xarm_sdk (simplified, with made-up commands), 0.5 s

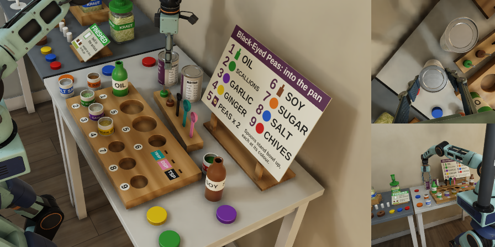R 674 223 103, 1 0 -100, -51 -86 -1, 74. Base. Camera 21 -940 951, 41 64 -65, 86 -50 5
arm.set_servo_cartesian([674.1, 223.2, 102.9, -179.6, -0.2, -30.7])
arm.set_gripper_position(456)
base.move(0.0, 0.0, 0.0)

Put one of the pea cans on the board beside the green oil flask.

arm.set_servo_cartesian([664.4, 212.7, 145.0, -179.6, -0.2, -30.7])
arm.set_gripper_position(407)
base.move(-0.1, 0.0, 0.0)
